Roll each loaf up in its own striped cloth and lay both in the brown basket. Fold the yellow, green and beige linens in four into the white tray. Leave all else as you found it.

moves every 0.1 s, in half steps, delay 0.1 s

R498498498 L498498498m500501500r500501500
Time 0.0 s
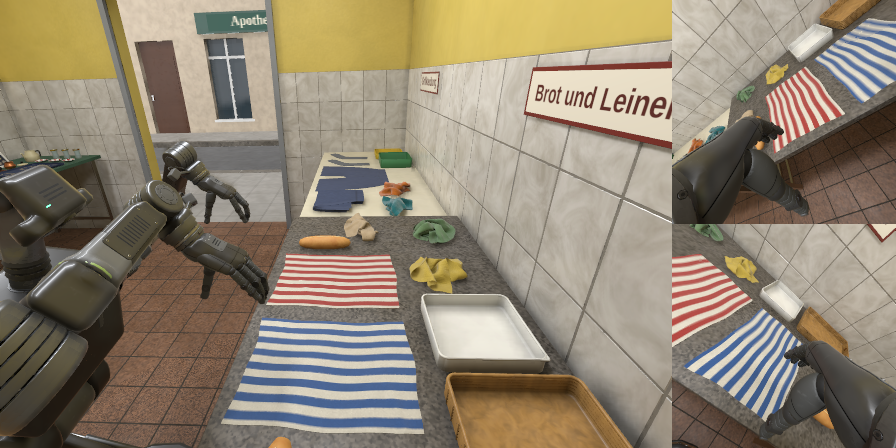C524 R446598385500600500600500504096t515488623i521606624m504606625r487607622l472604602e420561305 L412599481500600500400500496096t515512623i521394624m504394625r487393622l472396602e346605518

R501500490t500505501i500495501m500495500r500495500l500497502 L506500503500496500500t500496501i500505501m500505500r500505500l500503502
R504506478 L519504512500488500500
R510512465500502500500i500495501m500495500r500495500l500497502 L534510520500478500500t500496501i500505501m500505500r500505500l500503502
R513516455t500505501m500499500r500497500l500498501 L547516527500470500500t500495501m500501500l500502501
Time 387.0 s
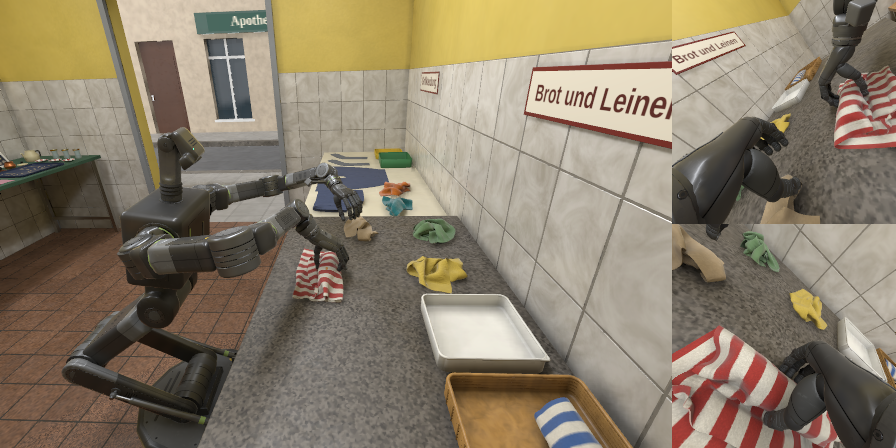C524 R492642484503600499600497504057t515501624i520575626m504573625r487570621l472590609e442586407 L507625542522591465452541577050t515486625i521421625m504421625r487420622l472419609e421613611

hold
hold
hold
R494514495t500514501i500498500m500501500r500504501l500501500
R492516495t500506500i500508500m500511500r500514501l500502499
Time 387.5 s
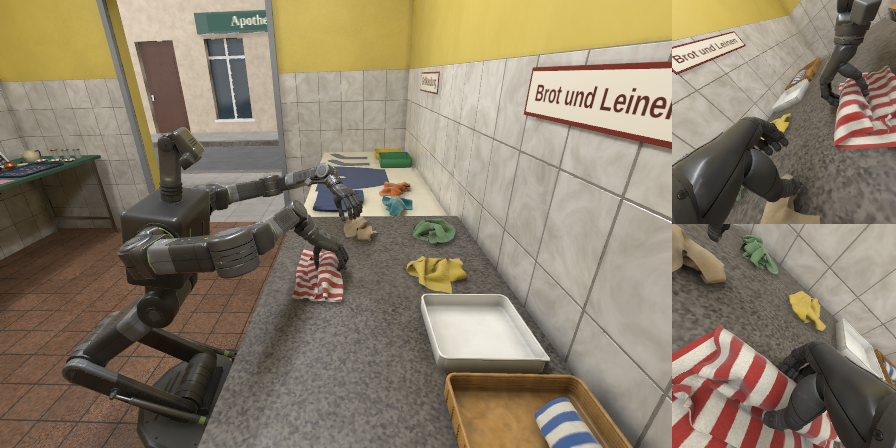C524 R492642483504600500600496504058t515502624i521576626m504574625r487571622l472590609e442586406 L507625542522591465452541577050t515486625i521421625m504421625r487420622l472419609e421613611

R492518495t500501500i500514500m500517500r501518500l500503499
R494518497t500498500i501514499m500515499r500517499
R496506498
R492502499i500503500m500503500r500504500
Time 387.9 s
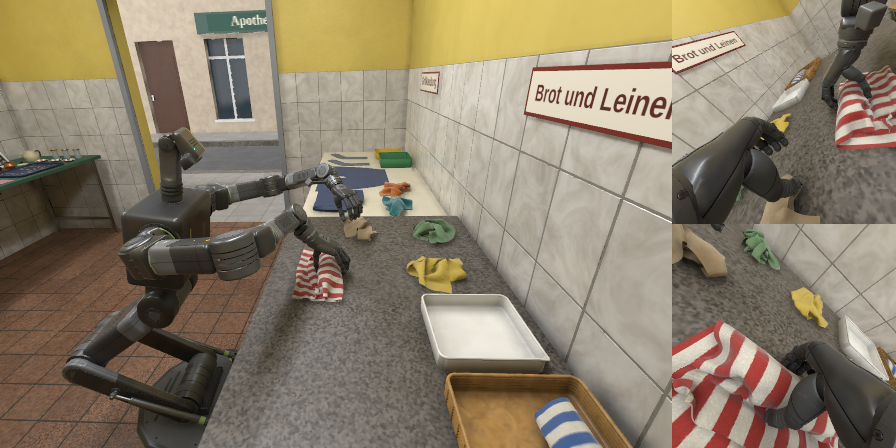C524 R491646483503600500600497504073t515503624i521592625m504591625r487591621l472593608e442587406 L507625542521591465452541578050t515486625i521421625m504421625r487420622l472419609e421613611

hold
R496502498
R496502498
hold
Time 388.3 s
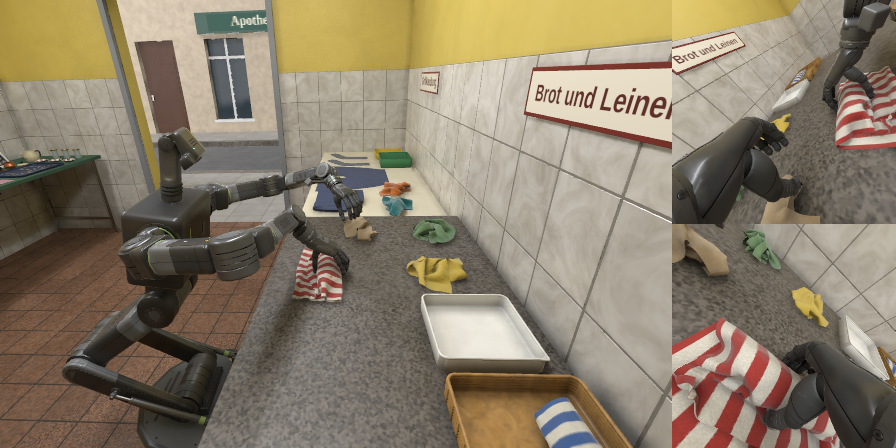C524 R490646483503600500600497504074t515502624i521592626m504592625r488592622l472593608e442588406 L507625542522591465452541577050t515486625i521421625m504421625r487420622l472419609e421613611

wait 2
Rt500505500i500497500m500495500r500495500l500495501
hold
Rt500505500i500497500m500495500l500496501
Rt500505500i500497500m500495500r500495500l500494500
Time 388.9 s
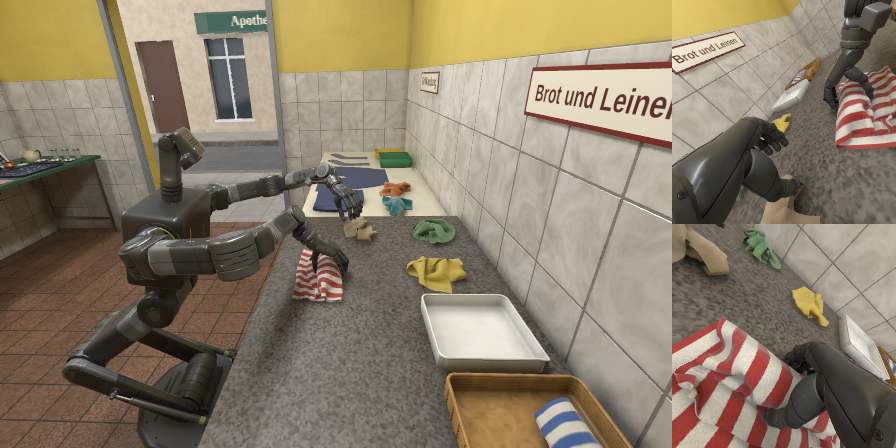C524 R490646483503600500600497504067t515506624i521589626m504588625r488588622l472588609e442588406 L507625542522591465452541577050t515486625i521421625m504421625r487420622l472419609e421613611

Ri500497500m500495500r500495500l500494500
Rt500504500i500496500m500495500r500495500
Rt500504500m500495500r500495500l500495500
Rt500504500i500496500m500495500r500495500l500494500
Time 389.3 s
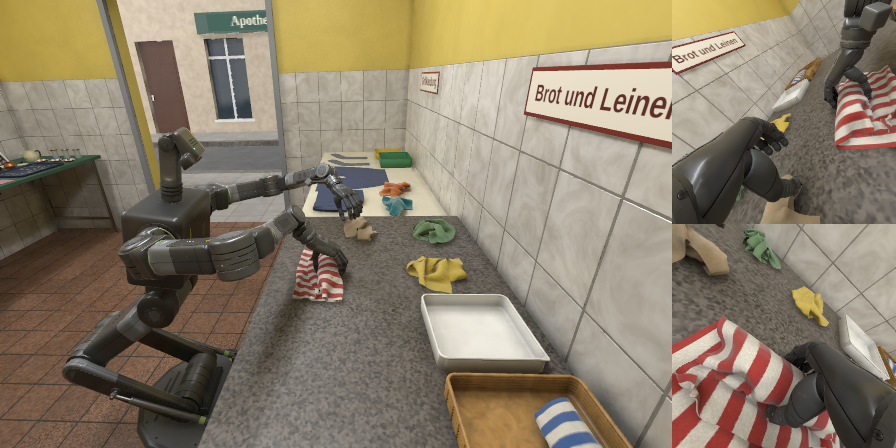C524 R490646483503600500600497504059t515510624i521585626m504582625r488582622l472582609e442588406 L507625542522591465452541577050t515486625i521421625m504421625r487420622l472419609e421613611

Ri500496500m500495500r500495500l500494500
Rt499500500i500496500m500495500r500495500l500494500
Ri500496500m500494500r500495500l500494500
Rt499501500i500495500r500495500l501494500
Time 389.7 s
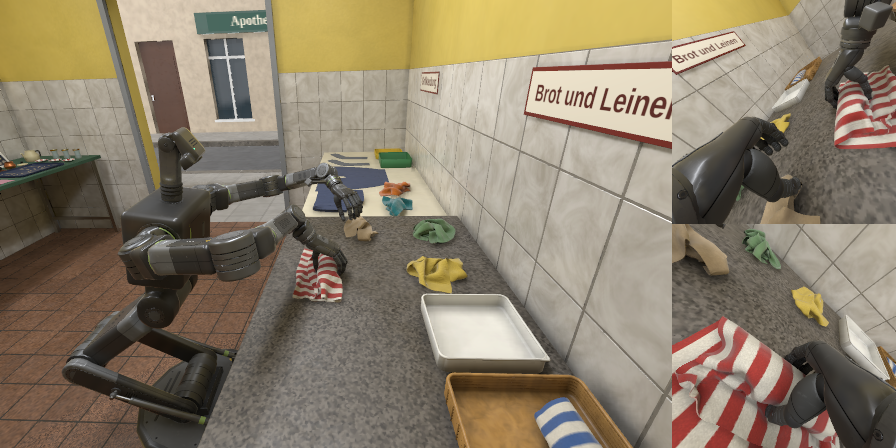C524 R490646483503600500600497504057t516508624i521581626m504579626r487577622l472576609e442588406 L507625542522591465452541577050t515486625i521421625m504421625r487420622l472419609e421613611

Rt499501500i500495500m500494500r500494500l501494500
Ri500495500m500494499r500494500l501494500
Rt499502500i500494500m500494499r500494500
Ri500494499m500493499r500494499l500495500
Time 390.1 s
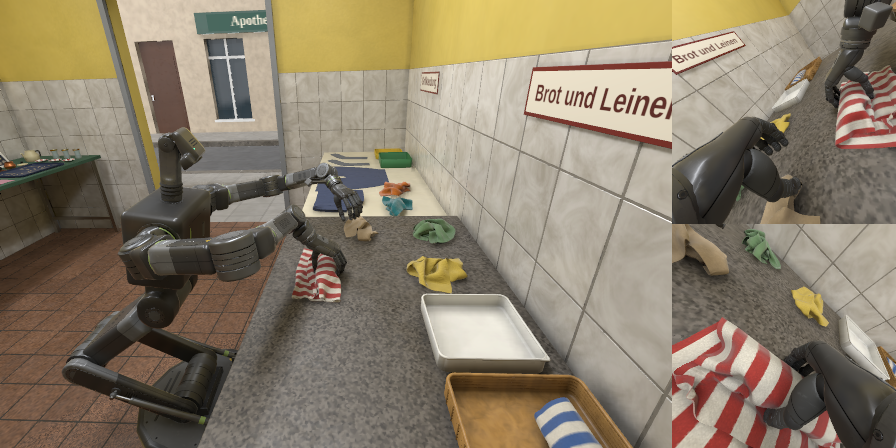C524 R490646483503600500600497504057t517503624i521576626m504574626r487572622l472570609e442588406 L507625542522591465452541578050t515486625i521421625m504421625r487420622l472419609e421613611

Rt498503500i500493499r500493499l500495500
Rm500494499r500493499l501495500
Rt498504500m500498499l501494500
Rt498504500i501494500r501498499l501494500
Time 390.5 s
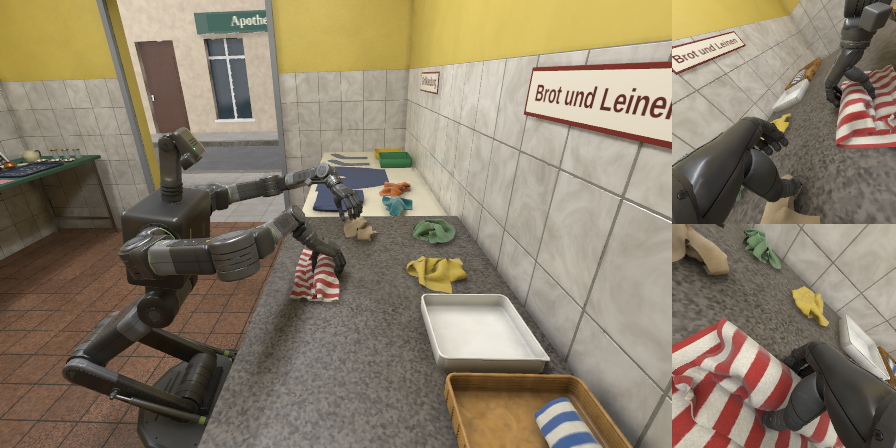C524 R490646483503600500600497504057t517500624i520573626m504572626r487568622l472566610e442588406 L507625542522591465452541577050t515486625i521421625m504421625r487420622l472419609e421613611

Ri501497500r501499499l501493500
Rt497509500i500497499m500497499r501497499l501503499
Rt497514501i500494499m500496499r500498499
Rt497518500i500492498m500494498
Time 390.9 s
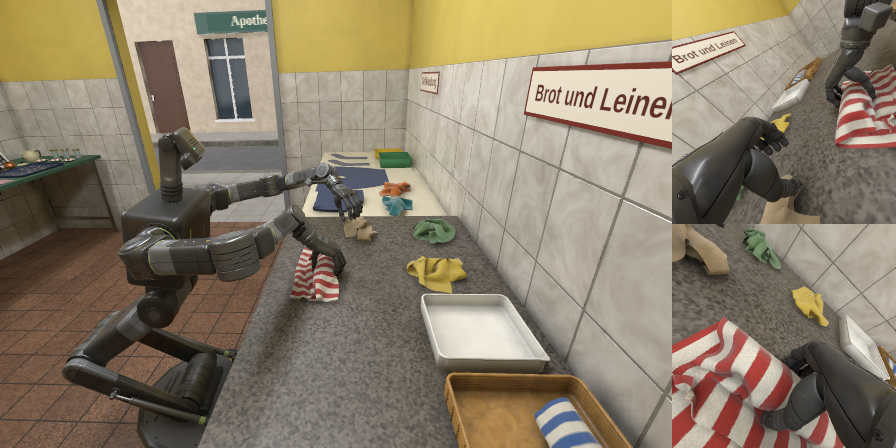C524 R490646483503600500600497504057t518501624i521574626m504572626r487568622l472566610e442588406 L507625542522591465452541577050t515486625i521421625m504421625r487420622l472419609e421613611

Rl501500500
hold
Rr500498499
hold
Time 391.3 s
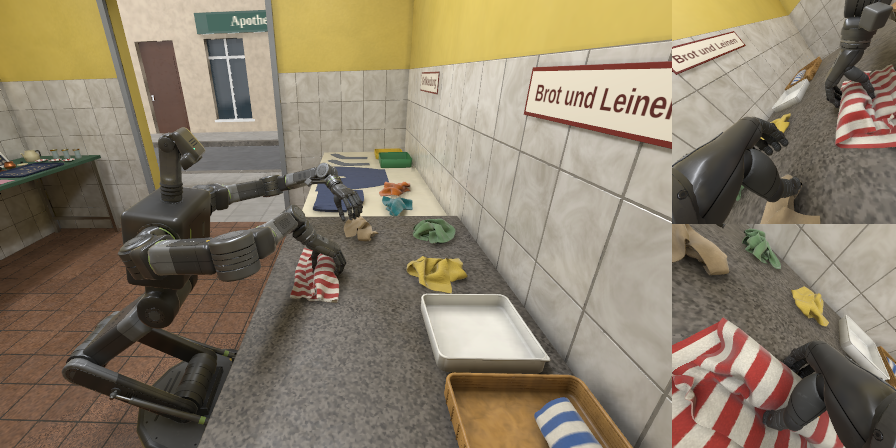C524 R490646483503600500600497504056t517502624i521574626m504572625r487569622l473568609e442588406 L507625542522591465452541577050t515486625i521421625m504421625r487420622l472419609e421613611

Rm500494499
Rl500499500
Rr501498500
Rt499517500i500491498
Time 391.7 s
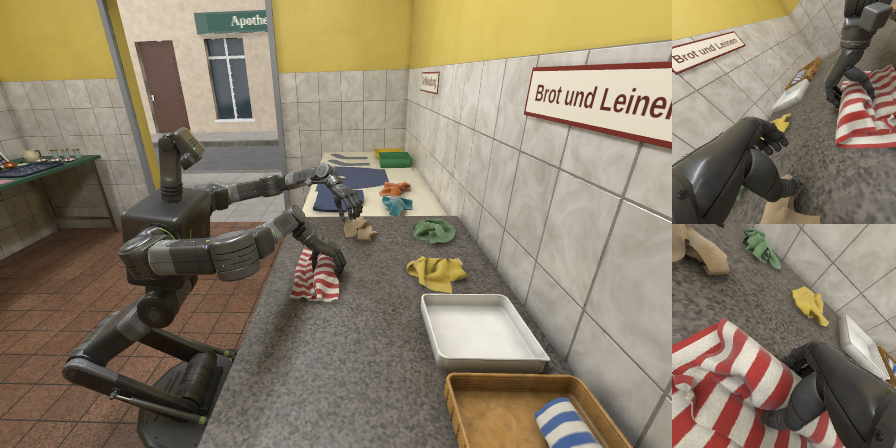C524 R490646483503600500600497504056t517502624i521574626m504572626r487570622l472568609e442588406 L507625542522591465452541577050t515486625i521421625m504421625r487420622l472419609e421613611

hold
hold
R498486498
R498472498
R498454498
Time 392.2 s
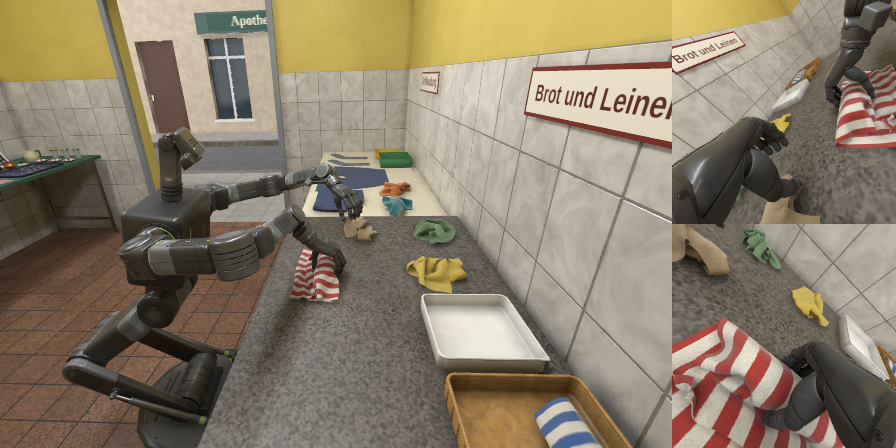C524 R490645483503600500600497504056t517502624i521574625m504572626r488570622l472568609e441587406 L507625542522591465452541577050t515486625i521421625m504421625r487420622l472419609e421613611

R498444500
R500442498
R502442498
R504442498
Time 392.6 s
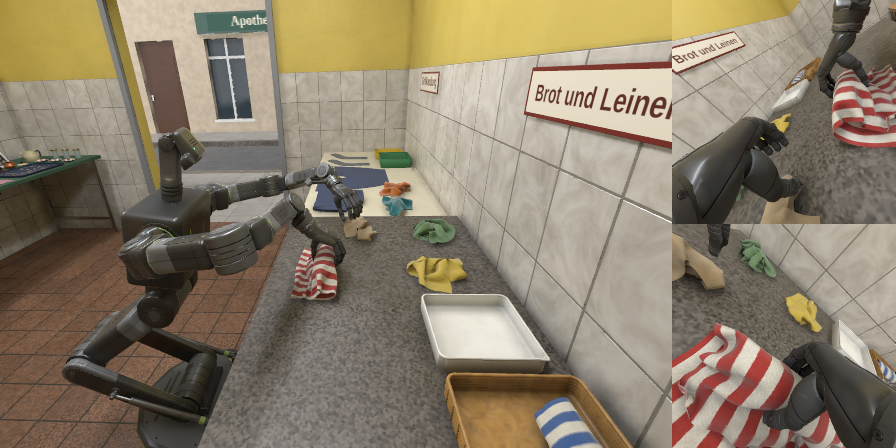C524 R490634483503600500600497504056t517502624i521574625m504572626r488570622l472568609e440582406 L507625542522591465452541578050t515486625i521421625m504421625r487420622l472419609e421613611

R508444499
R512444499e493474507
R514444500
R516444500
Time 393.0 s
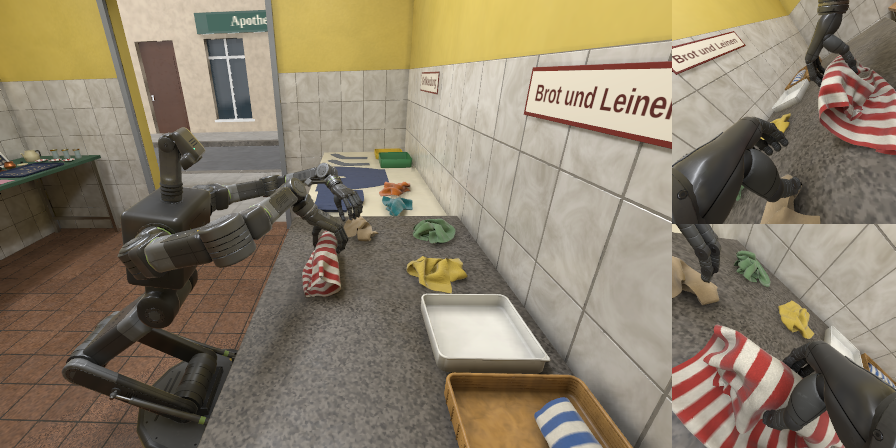C524 R493622483503600500600497504056t517502624i521574625m504572626r488570622l472568609e439576407 L507625542522591465452541577050t515486625i521421625m504421625r487420622l472419609e421613611

R520448500
R524448499500500502500
R528452499
R530454499500500502500
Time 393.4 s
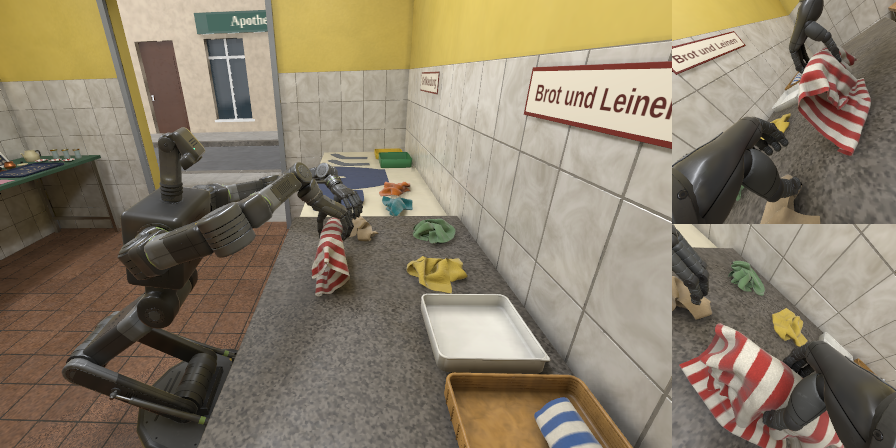C524 R498612483502600500600498504056t517502624i521574625m504572626r488570622l472568609e439573411 L507625542522591465452541577050t515486625i521421625m504421625r487420622l472419609e421613611

R532454500
R534456500502502502500
R538458500
R540462498500500502500
